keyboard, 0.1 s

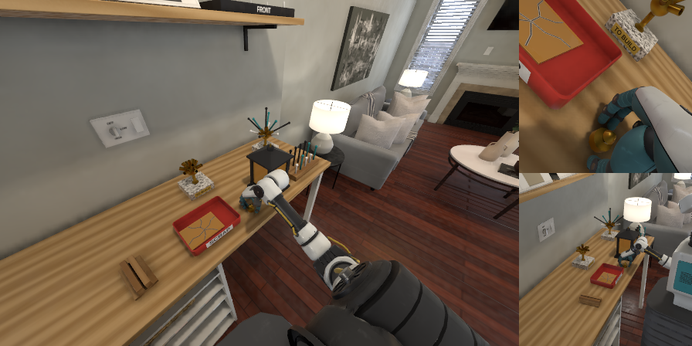R -36 607 512, 0 100 0, -86 0 50, 42, tips 15 19 124, 24 75 125, 6 75 125, -10 40 66, -21 39 59. Base. Head -37 38. Camera 625, 0 62 78, 100 0 0

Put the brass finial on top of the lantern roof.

> x14 thumb 0 11 0 index 0 -11 0 middle 0 -11 0
